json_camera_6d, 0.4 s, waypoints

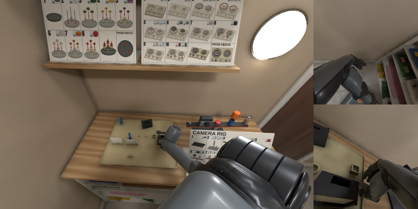R 122 224 846, 5 72 69, 38 -65 66, 28, tips 17 24 123, 26 69 124, 6 69 125, -13 40 67. L -358 778 525, 41 -1 91, 81 -46 -37, 96, tips 17 13 122, 29 -106 123, 6 -107 125, -18 -107 121. Base. Head -40 42. Camera 1655, 0 -74 -67
{"right": {"position": [0.122, 0.224, 0.846], "rotation": [-0.924, -0.230, 0.306, 0.380, -0.653, 0.655], "gripper": 0.028, "thumb": [0.017, 0.024, 0.123], "index": [0.026, 0.069, 0.124], "middle": [0.006, 0.069, 0.125], "ring": [-0.013, 0.040, 0.067]}, "left": {"position": [-0.358, 0.778, 0.525], "rotation": [-0.424, -0.888, 0.180, 0.806, -0.460, -0.373], "gripper": 0.096, "thumb": [0.017, 0.013, 0.122], "index": [0.029, -0.106, 0.123], "middle": [0.006, -0.107, 0.125], "ring": [-0.018, -0.107, 0.121]}, "base": [0.000, 0.000, 0.000], "head": [-0.697, 0.732]}

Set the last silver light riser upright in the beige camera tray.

{"right": {"position": [0.121, 0.232, 0.853], "rotation": [-0.924, -0.230, 0.305, 0.379, -0.653, 0.655], "gripper": 0.028, "thumb": [0.017, 0.024, 0.123], "index": [0.026, 0.069, 0.124], "middle": [0.006, 0.069, 0.125], "ring": [-0.013, 0.040, 0.067]}, "left": {"position": [-0.358, 0.778, 0.525], "rotation": [-0.424, -0.888, 0.180, 0.806, -0.460, -0.373], "gripper": 0.096, "thumb": [0.017, 0.013, 0.122], "index": [0.029, -0.106, 0.123], "middle": [0.006, -0.107, 0.125], "ring": [-0.018, -0.107, 0.121]}, "base": [0.000, 0.000, 0.000], "head": [-0.696, 0.732]}
